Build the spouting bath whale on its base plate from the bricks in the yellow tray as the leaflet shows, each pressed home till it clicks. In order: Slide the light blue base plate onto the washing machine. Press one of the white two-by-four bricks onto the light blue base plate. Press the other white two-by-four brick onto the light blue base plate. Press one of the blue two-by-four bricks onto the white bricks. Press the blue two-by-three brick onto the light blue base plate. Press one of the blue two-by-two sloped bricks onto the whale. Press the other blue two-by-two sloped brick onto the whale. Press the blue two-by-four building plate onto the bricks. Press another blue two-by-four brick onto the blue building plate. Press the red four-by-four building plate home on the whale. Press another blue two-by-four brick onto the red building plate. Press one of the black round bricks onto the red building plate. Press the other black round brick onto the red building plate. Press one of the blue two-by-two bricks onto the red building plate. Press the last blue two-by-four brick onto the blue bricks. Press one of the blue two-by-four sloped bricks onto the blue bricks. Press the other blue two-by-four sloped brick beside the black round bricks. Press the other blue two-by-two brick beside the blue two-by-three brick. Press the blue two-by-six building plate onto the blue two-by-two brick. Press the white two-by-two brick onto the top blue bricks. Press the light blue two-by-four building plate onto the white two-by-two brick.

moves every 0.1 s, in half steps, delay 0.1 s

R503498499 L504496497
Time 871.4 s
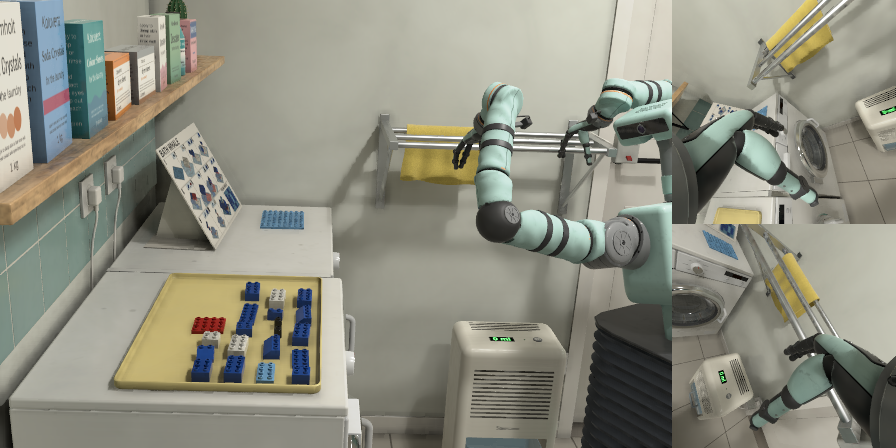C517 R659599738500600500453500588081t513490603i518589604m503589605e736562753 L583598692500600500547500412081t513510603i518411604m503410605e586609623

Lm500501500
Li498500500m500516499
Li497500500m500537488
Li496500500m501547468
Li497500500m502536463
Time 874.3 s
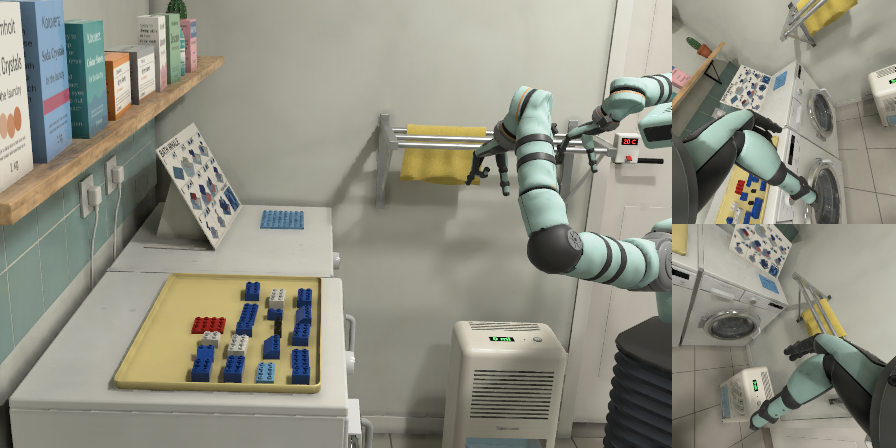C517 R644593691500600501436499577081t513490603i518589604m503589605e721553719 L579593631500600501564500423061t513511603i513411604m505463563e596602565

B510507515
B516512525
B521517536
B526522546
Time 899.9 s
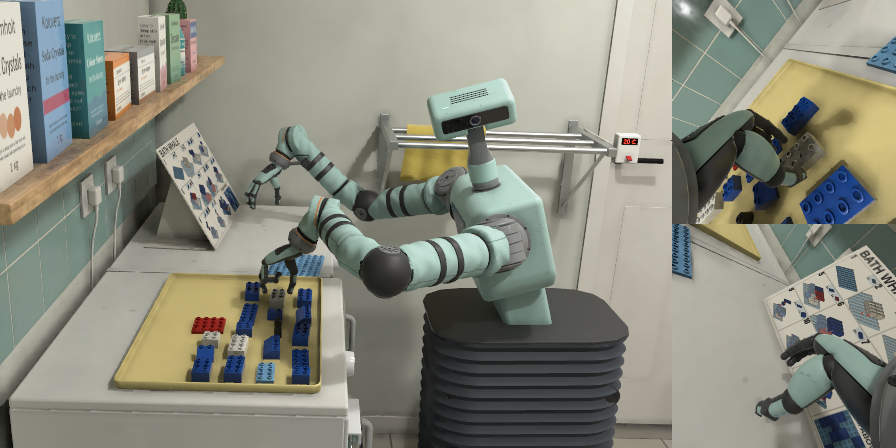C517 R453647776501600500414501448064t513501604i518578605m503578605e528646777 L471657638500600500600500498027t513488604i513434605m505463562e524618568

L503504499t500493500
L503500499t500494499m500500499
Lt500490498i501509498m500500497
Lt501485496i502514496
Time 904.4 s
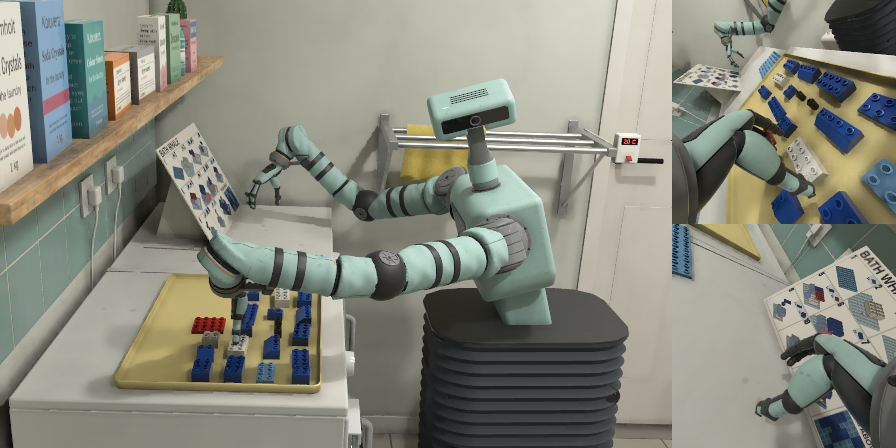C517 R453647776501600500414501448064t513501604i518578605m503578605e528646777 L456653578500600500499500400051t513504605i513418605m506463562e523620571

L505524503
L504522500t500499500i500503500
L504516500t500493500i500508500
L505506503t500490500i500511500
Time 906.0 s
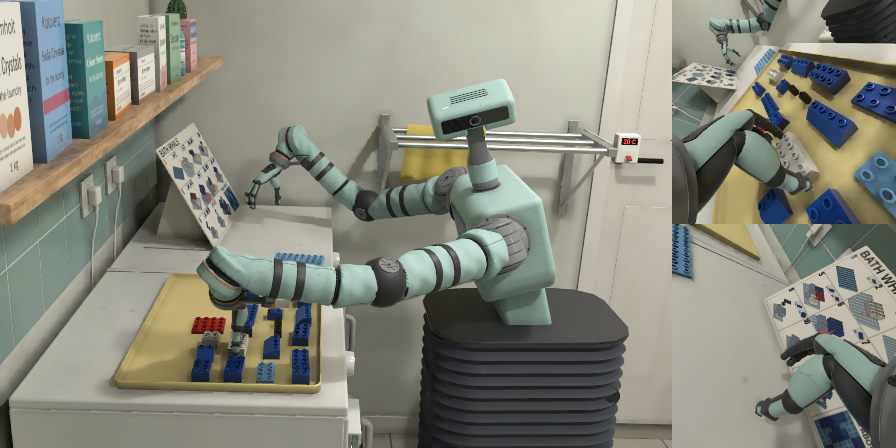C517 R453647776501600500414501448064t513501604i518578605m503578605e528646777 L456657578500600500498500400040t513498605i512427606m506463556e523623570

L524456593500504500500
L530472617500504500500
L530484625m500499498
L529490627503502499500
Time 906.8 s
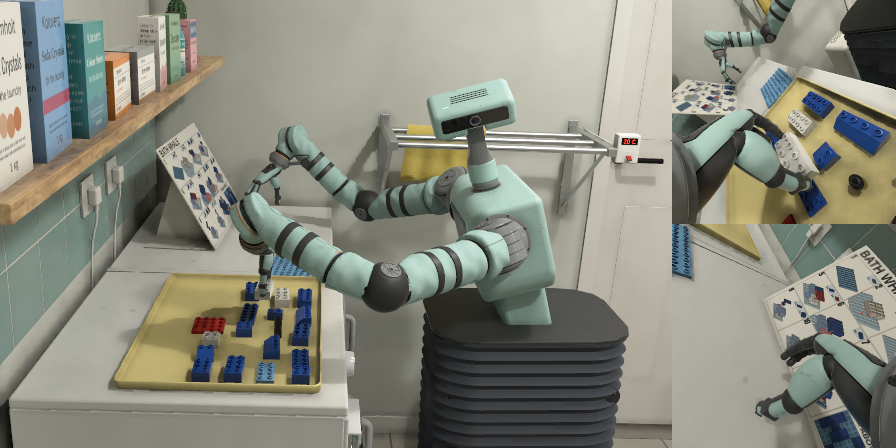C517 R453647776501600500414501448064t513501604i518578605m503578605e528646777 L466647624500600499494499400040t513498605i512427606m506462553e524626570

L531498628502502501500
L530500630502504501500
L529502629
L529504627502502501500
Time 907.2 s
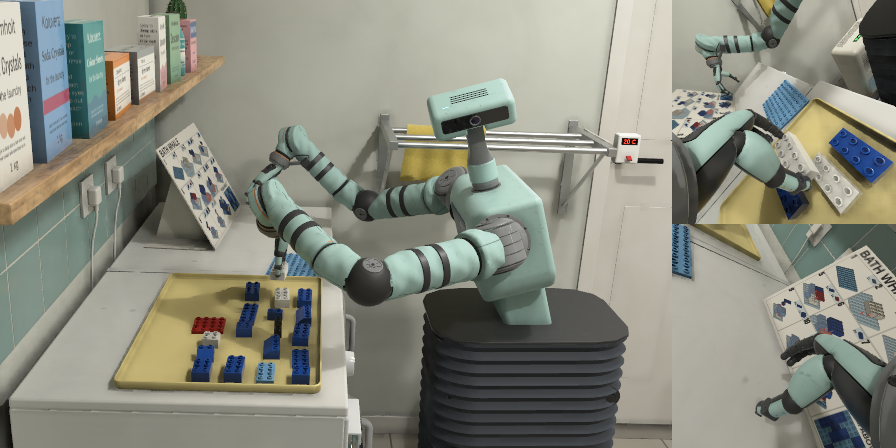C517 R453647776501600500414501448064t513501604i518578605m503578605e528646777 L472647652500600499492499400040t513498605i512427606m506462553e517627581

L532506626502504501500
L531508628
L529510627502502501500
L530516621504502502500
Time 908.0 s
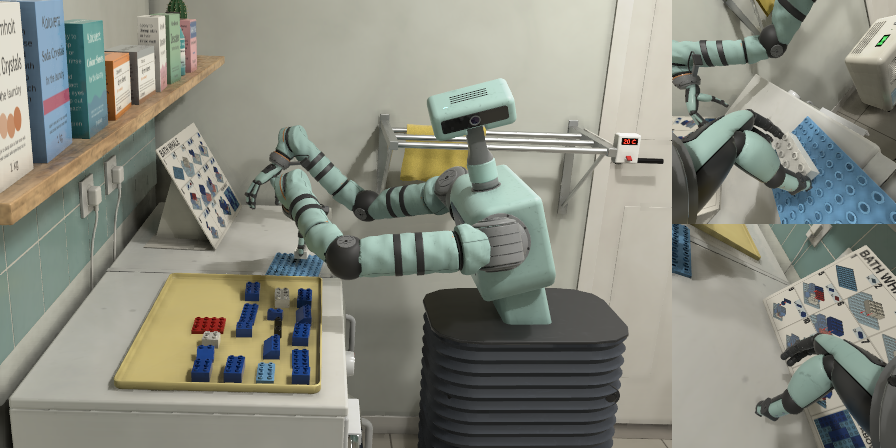C517 R453647776501600500414501448064t513501604i518578605m503578605e528646777 L483655703500600499488499401040t513498605i512427606m506462553e509630617

hold
hold
hold
hold
hold
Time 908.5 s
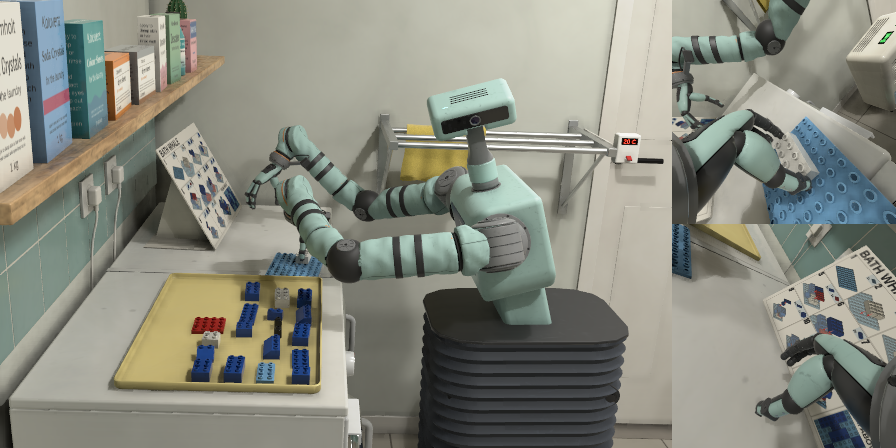C517 R453647776501600500414501448064t513501604i518578605m503578605e528646777 L484658705500600500488500401040t513498605i512427606m506462553e510632619

L500496496
hold
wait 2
L504498500
L507498504500498500500
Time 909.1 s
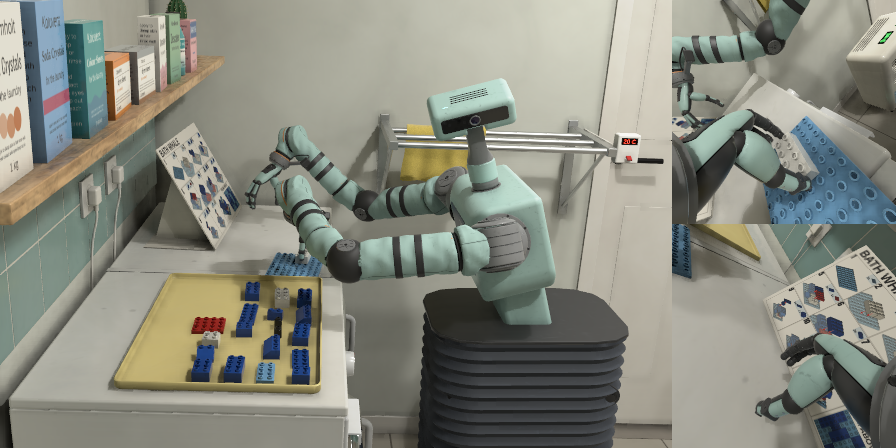C517 R453647776501600500414501448064t513501604i518578605m503578605e528646777 L483658705500600500488500401040t513498605i512427606m506462553e510632619

L505500503
L504502500
L502502501
hold
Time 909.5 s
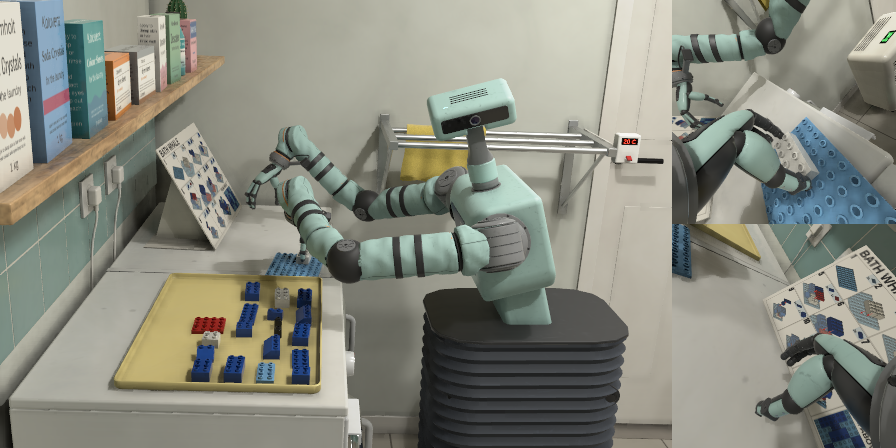C517 R453647776501600500414501448064t513501604i518578605m503578605e528646777 L484659706500600500488500401041t513498605i512428606m506462553e510632619

L499498497
L498500495
L504500493
L508500493
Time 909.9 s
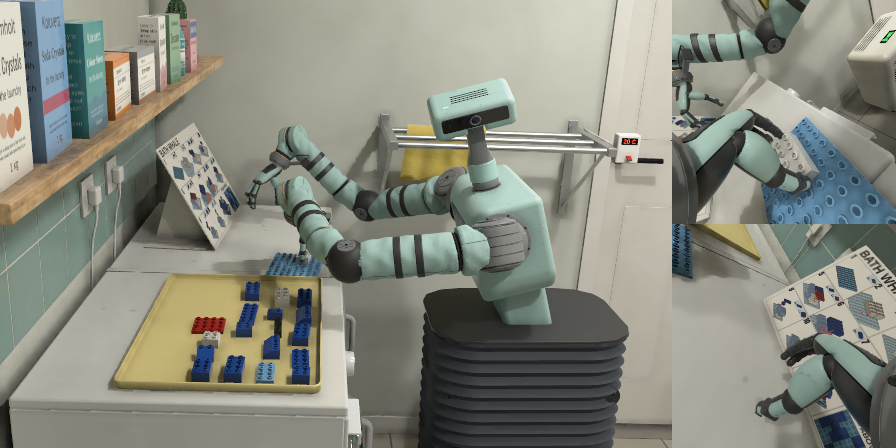C517 R453647776501600500414501448064t513501604i518578605m503578605e528646777 L484659706500600500488500401041t513498605i512427605m506462553e510632619

L508500497
L507500504
hold
hold
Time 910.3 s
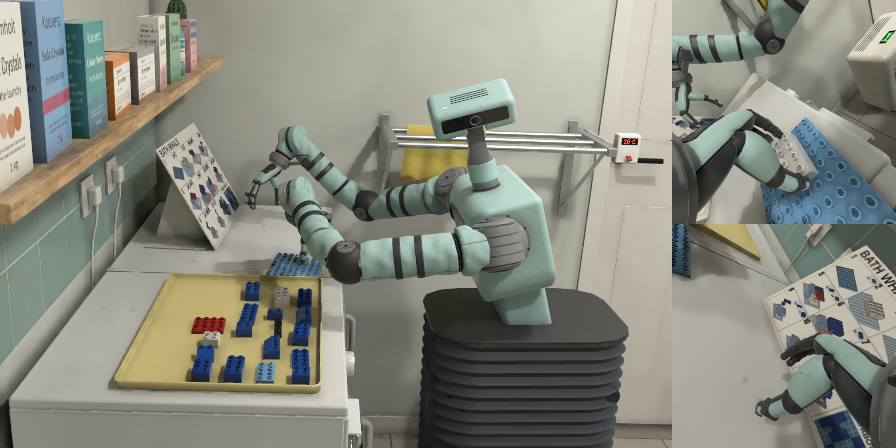C517 R453647776501600500414501448064t513501604i518578605m503578605e528646777 L485659706500600500488500401040t512498605i512427605m506462553e510632619

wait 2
L503498499t500490500i501510500
Lt500501500i500501500
Li500499500
L503494499t500501500i500498500
L504476497t500501500i500498500
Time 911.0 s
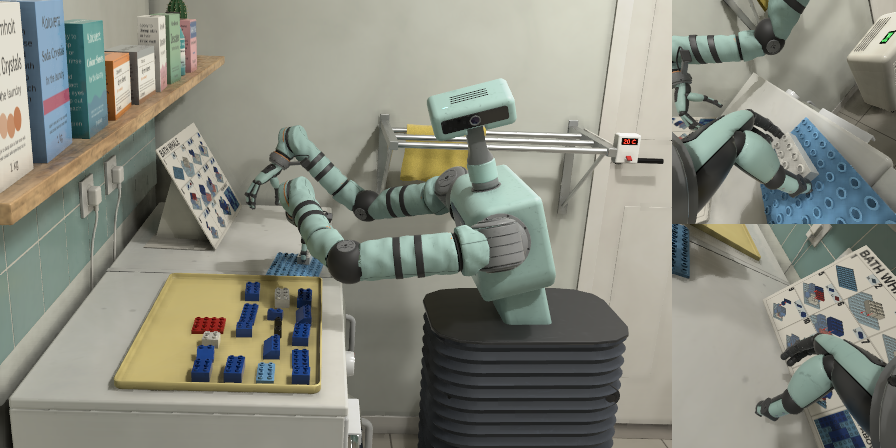C517 R453647776501600500414501448064t513501604i518578605m503578605e528646777 L485659706500600500488500401044t512500604i512426605m506462553e510632619

L503462499t501497500i501503500m499501510
L503472508t501489501i501511500m500501508
L503488520t501481500i501518499m500500504
L505496525t500499500i500501500m500500503
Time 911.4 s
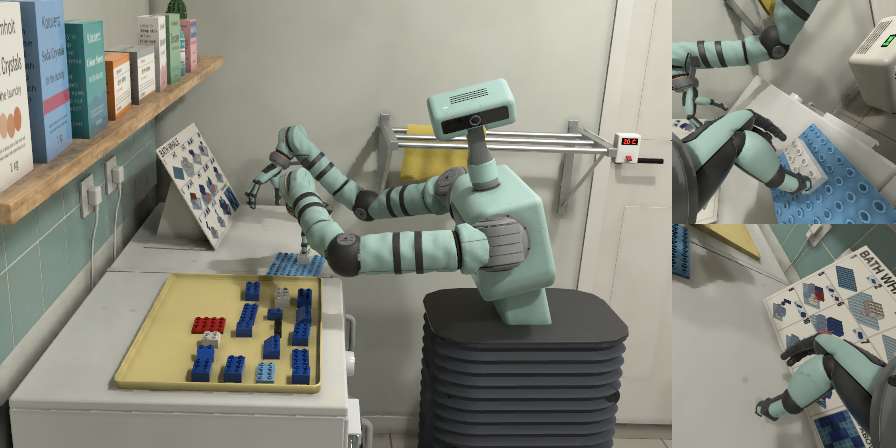C517 R453647776501600500414501448064t513501604i518578605m503578605e528646777 L485654708500600500488500401035t513495605i513432605m505463560e509629621

L504498522t500500499i499500500
Lt500500499i500498500
L502496501t500498500i500502500
Lt500495500
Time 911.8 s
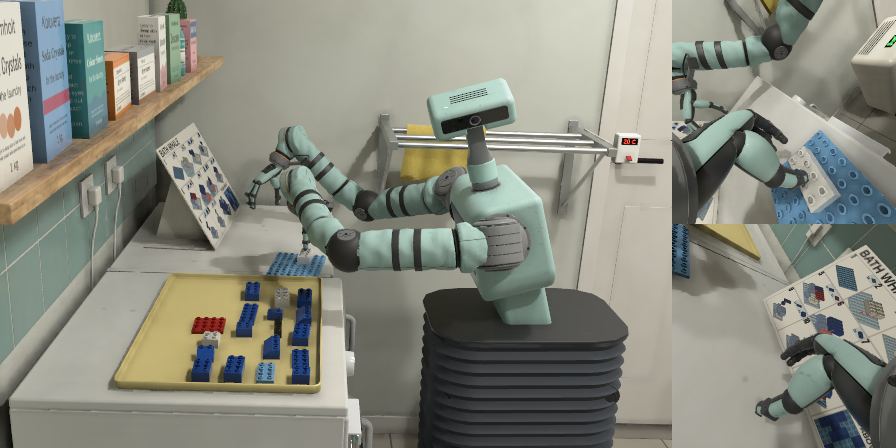C517 R453647776501600500414501448064t513501604i518578605m503578605e528646777 L485654712500600499488500401028t513490604i513435605m505464562e510628625

Lt500495500i500505500
Lt500498500i499500500
L504498497t500496500i500503500
L504500497t500499500i500498500
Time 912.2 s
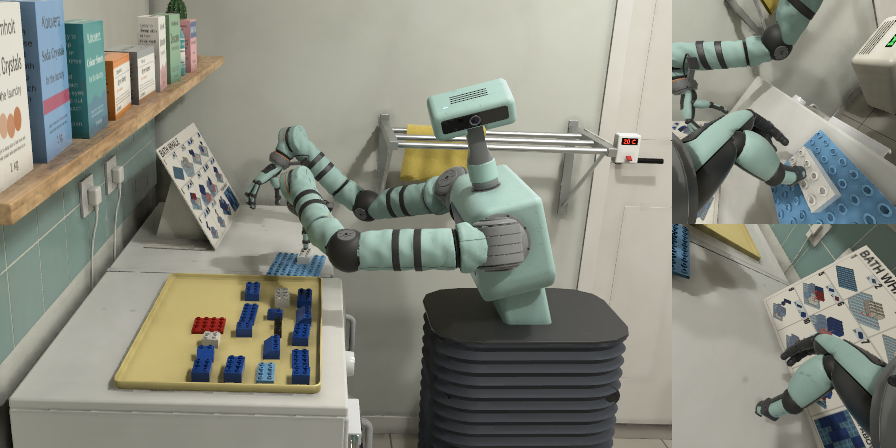C517 R453647776501600500414501448064t513501604i518578605m503578605e528646777 L485654712500600500488500401023t513486604i513438605m505464562e510628625

L503504499
L503510499
L504516497
L504520497
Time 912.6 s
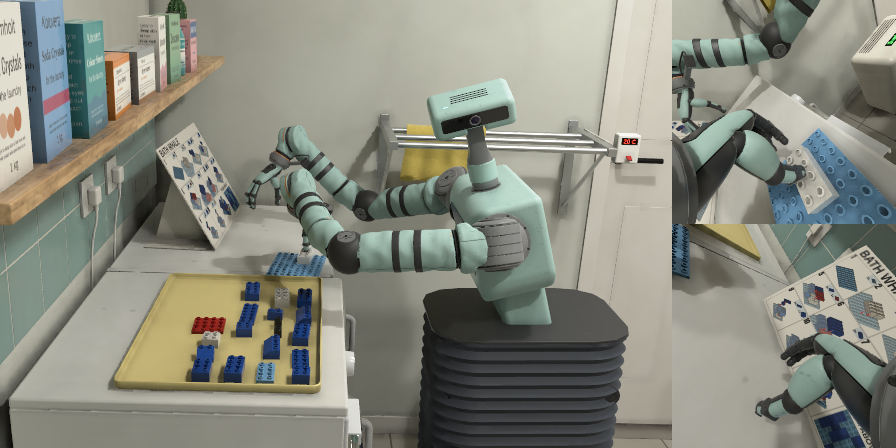C517 R453647776501600500414501448064t513501604i518578605m503578605e528646777 L485656712500600500488500401023t513485604i513436605m505464562e510629625

L501522498
L499526497
L499526497
hold
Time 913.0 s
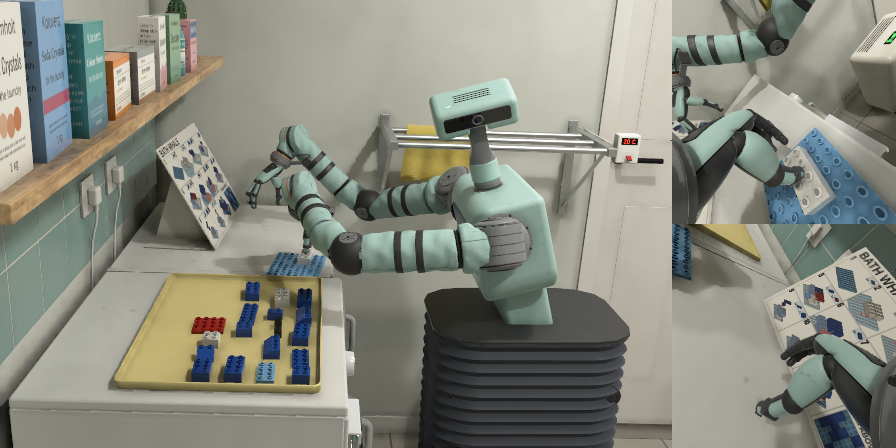C517 R454647776500600500414500448064t513501604i518578605m503578605e528646777 L486657712500600499488499401023t511485604i513436605m505464562e510630625

Lt503501501
hold
L497520496t503500502
L497506496
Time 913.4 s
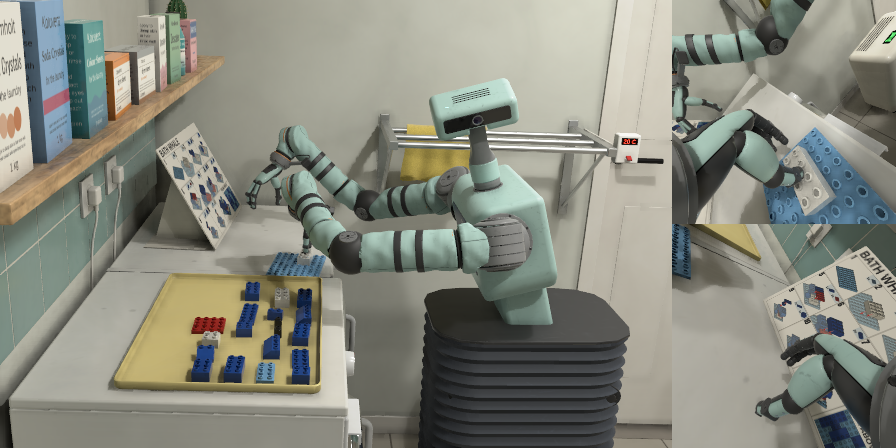C517 R453647776501600500414501448064t513501604i518578605m503578605e528646776 L486657712500600498488498401023t511485603i513436605m505464562e510630626

L497488496t504504502i500496500
L500468491504498500500t503512501i500491500
L501450476504496500500t501517500i500486500
L496452437504494502500t499513499i500487500
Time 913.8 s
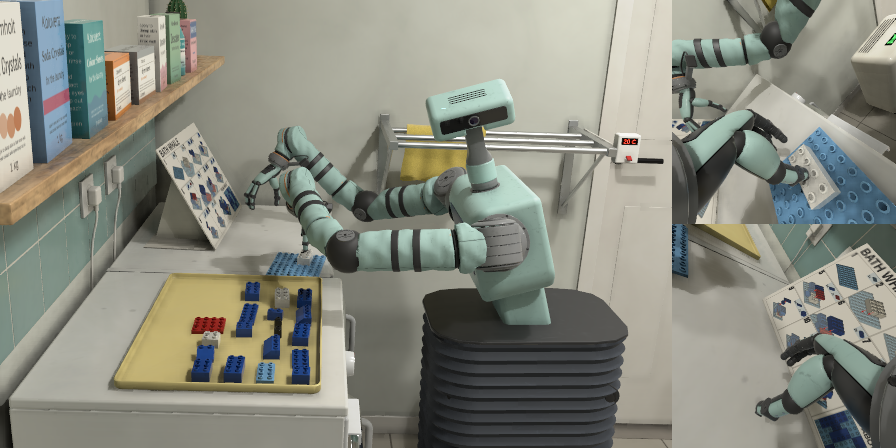C517 R452648776501600500414501448064t513501604i518578605m503578605e528646777 L485653711500600499489499401032t515492606i513430605m505464562e509628625

L488464400502492501500t498507499
L482476381501492498500
L479486375501494498500
L480492376498494499500
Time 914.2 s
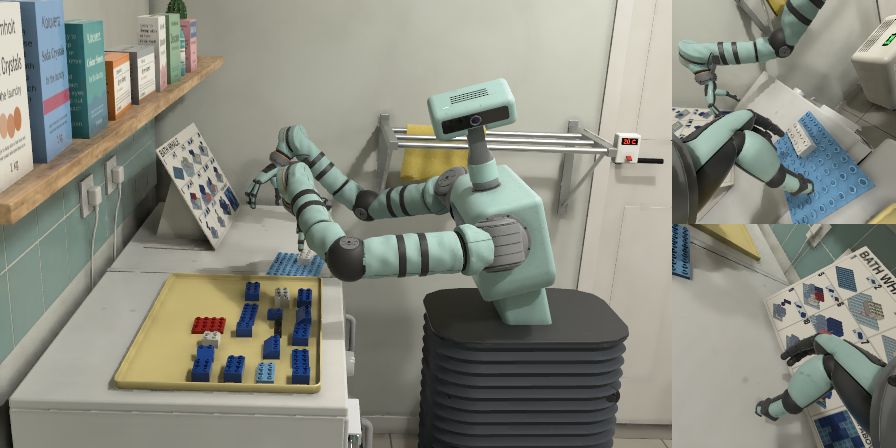C517 R453647776501600500414501448064t513501604i518578605m503578605e528646777 L482647689499600501495501400047t513501605i513420605m505464562e509626607

L481496374498492499500
L481500374498492499500
L481504374498494499500
L479510377499494497500
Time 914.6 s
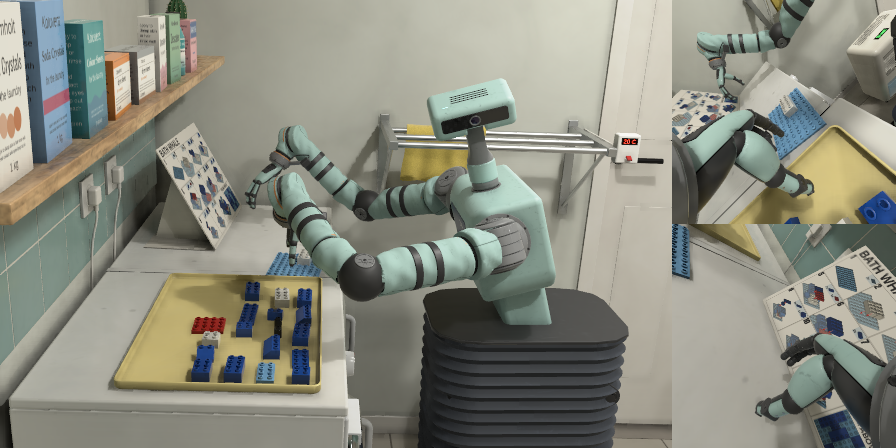C517 R453647776501600500414500448064t513501604i518578605m503578605e528646777 L477647662499600500501500400048t513502605i513420605m505464562e515627586

L482516385499492497500
L488526418498494499500
L495534453498496499500
L497522479
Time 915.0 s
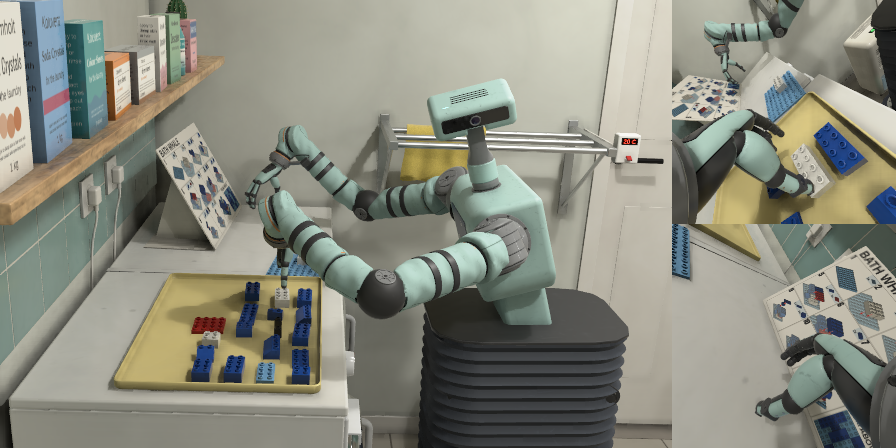C517 R453647776501600500414501448064t513501604i518578605m503578605e528646777 L474652641500600500506500400048t513502605i513420605m505464562e523630571

hold
hold
hold
L502508501
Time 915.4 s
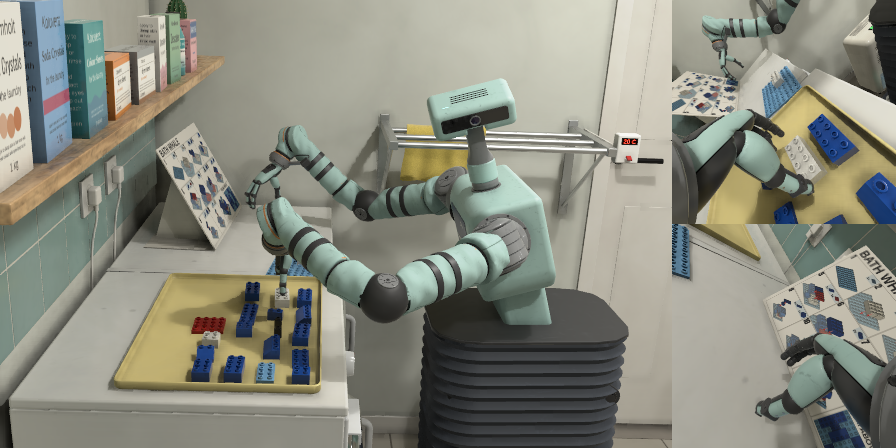C517 R453647776501600500414501448064t513501604i518578605m503578605e528646777 L473654639500600500506500400048t513502605i513420605m505464562e524631570

L503520504499498502500
L504524502
L503520499t500498500i500502500
L501512498t500492500i500508500
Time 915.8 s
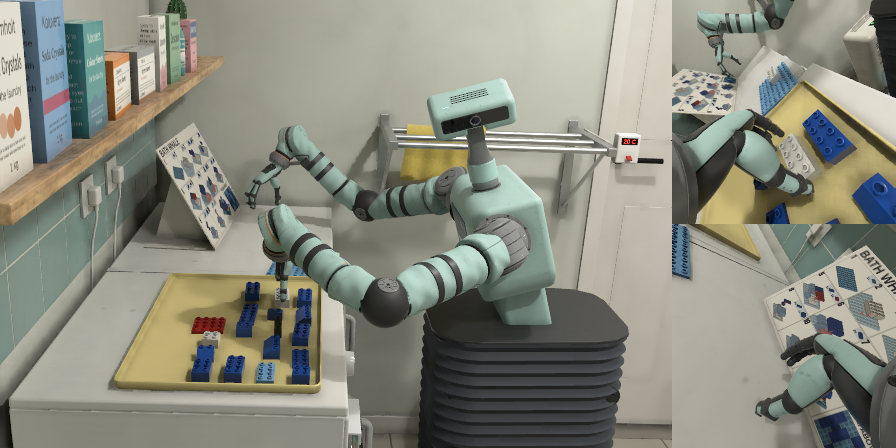C517 R453647776501600500414501448064t513501604i518578605m503578605e528646777 L473658640500600499507499400047t513502605i513420605m505464562e525633570

L502506501t500499500i500501500
Lt500493500i500507500m500500499
Lt501486500i501513500m500500497
Lt501480499i501520499
L501494498m500500497
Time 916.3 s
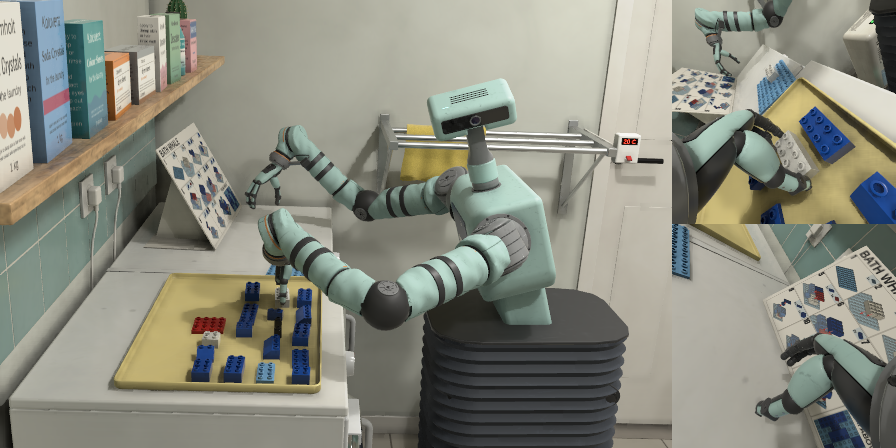C517 R453647776501600500414501448064t513501604i518578605m503578605e528646777 L473660640499600499507499400040t513497605i513425605m505464561e525635570

L501472498t500480499i501520499m500500497
L504450506t501480499
L504440540502504501500m500500497
L505442579500510500500
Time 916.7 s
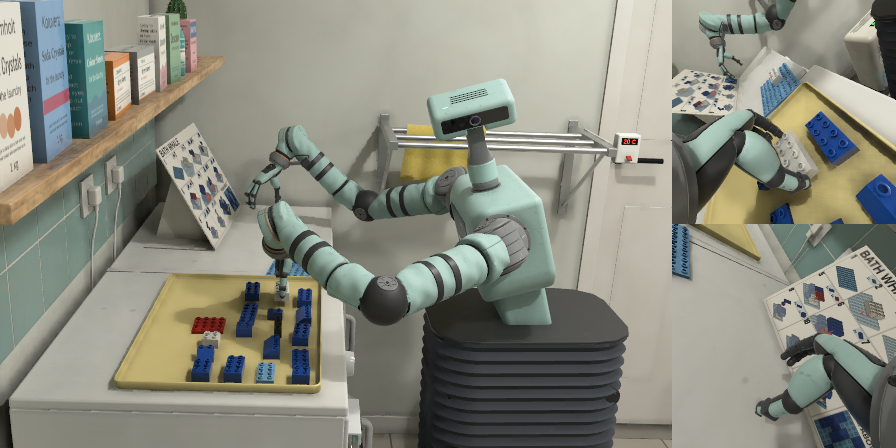C517 R453647776501600500414501448064t513501604i518578605m503578605e528646777 L473655641499600499507499400039t513496605i512426606m505463557e524632570

L506460606500510500500
L507478618500508500500m500500498
L507488623502508501500
L507492623502508501500
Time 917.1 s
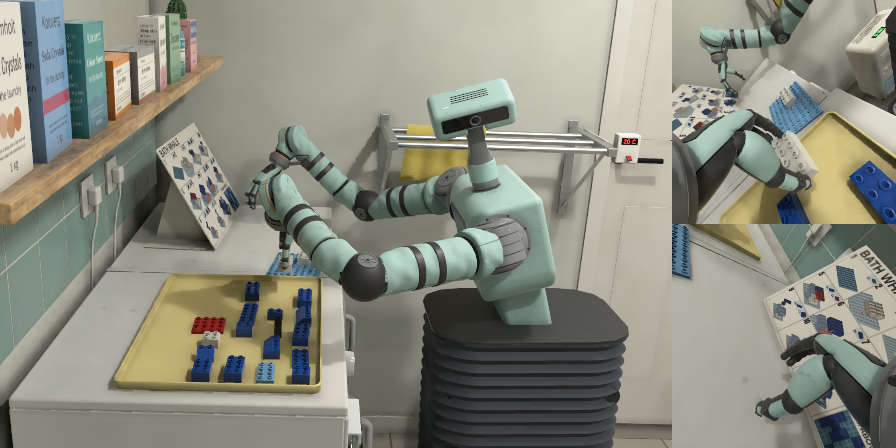C517 R453647776501600500414501448064t513501604i518578605m503578605e528646777 L474646662500600499500499400039t513496605i512426606m505463555e515626586

L507498623502508501500m500499499
L508504621501508503500
L508510616501508503500
L508518607504508502500
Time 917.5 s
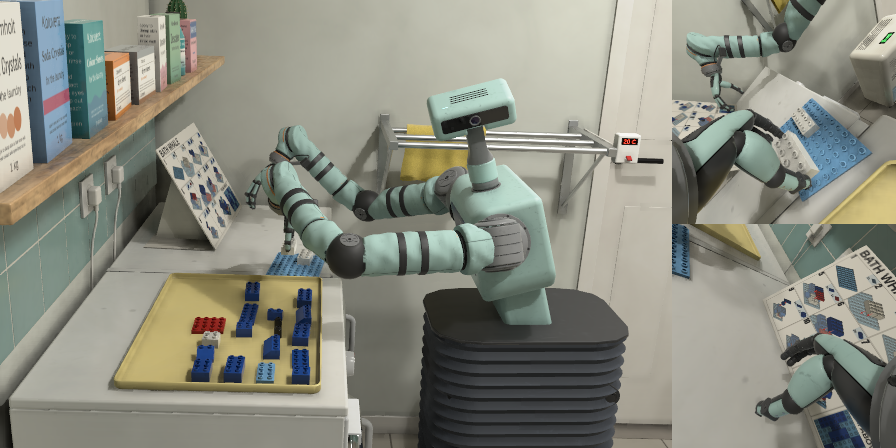C517 R453647776501600500414501448064t513501604i518578605m503578605e528646777 L475646690500600499493499400040t513496605i512426606m505463553e509624609

L506528572504506502500
L505532534501504503500
L502520510501502503500
hold
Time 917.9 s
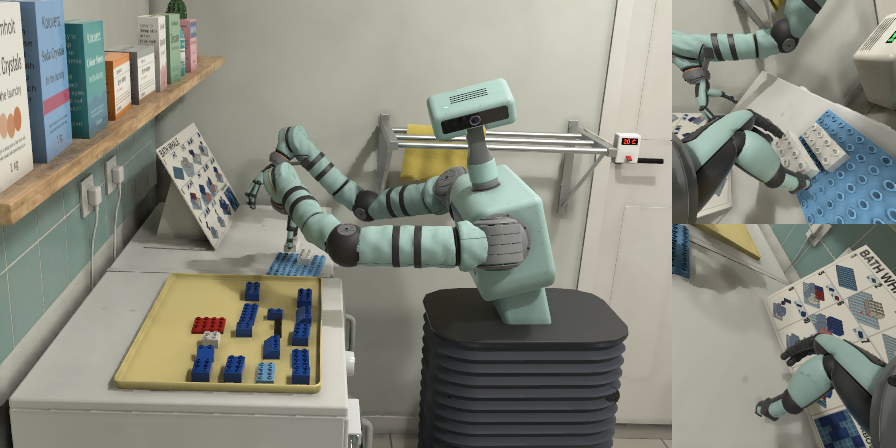C517 R453647776501600500414501448064t513501604i518578605m503578605e528646777 L476652707500600499488499401040t513496605i512426606m505462553e509625625

hold
hold
L504516497502502501500
L504530497
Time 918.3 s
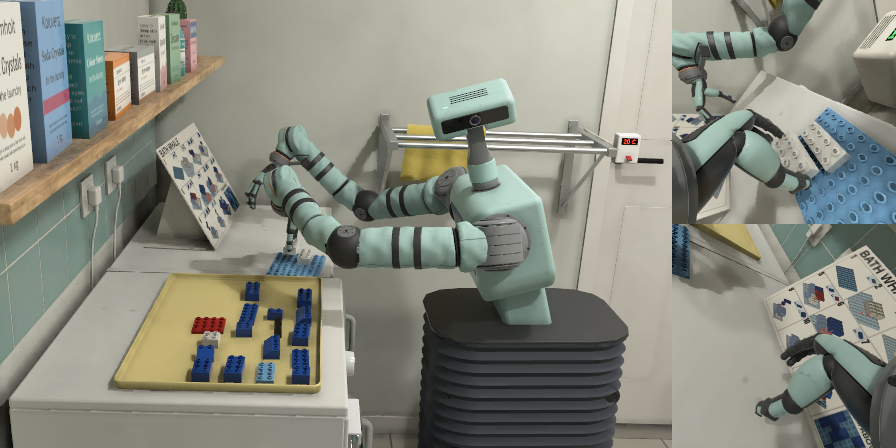C517 R453647776501600500414501448064t513501604i518578605m503578605e528646777 L476653707499600500488500401040t513496605i512426606m505462553e509626625

L506522496
L509508496
L509502496
L506500496
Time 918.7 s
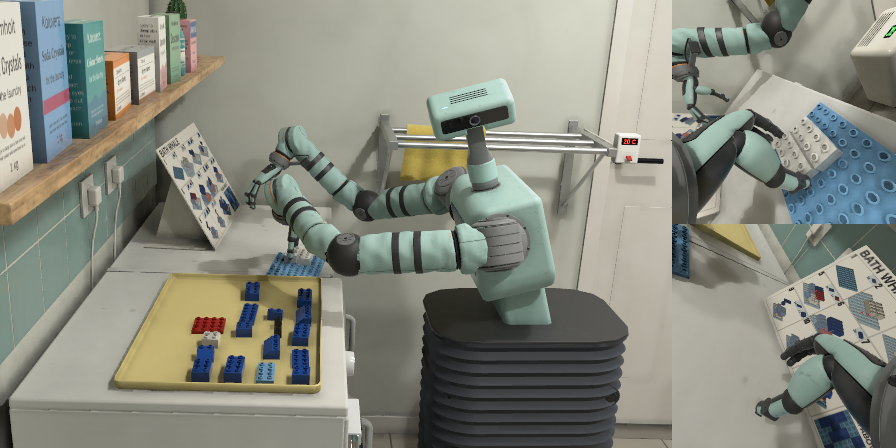C517 R453647776501600500414501448064t513501604i518578605m503578605e528646777 L477658707499600500487500401040t513496605i512426606m505462553e510630624

L503500495501500498500
L501500494
L502500496
L503500499
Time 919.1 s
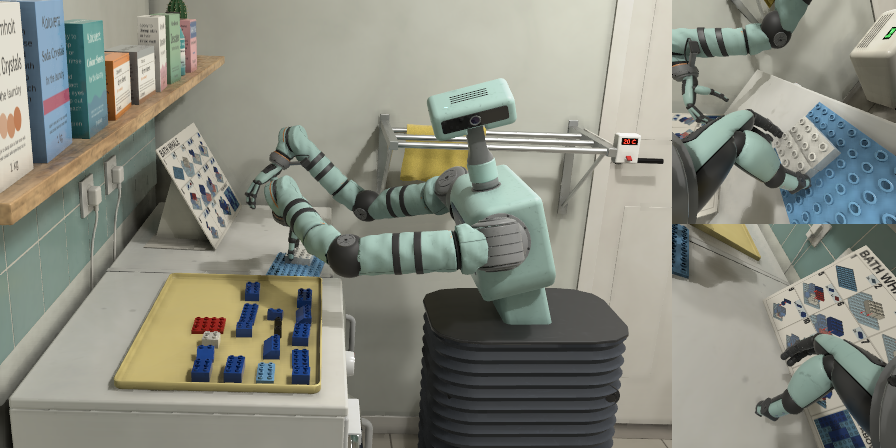C517 R453647776501600500414501448064t513501604i518578605m503578605e528646777 L477659706500600501487501401040t513496605i512426606m505462553e510630623

L503500504
L504500506
Lt500480498m500500499
hold
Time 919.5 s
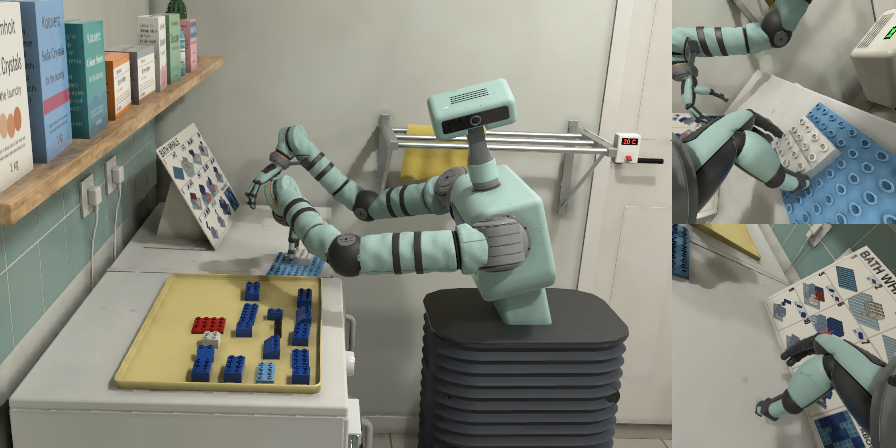C517 R453647776501600500414501448064t513501604i518578605m503578605e528646777 L477659707500600501487501401040t513496605i512426606m505462553e510630624

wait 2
L503496499t500484499i501514499
L503494499t500495500i500505500
Lt500501500i500499500
L504492497t500502500i500499500
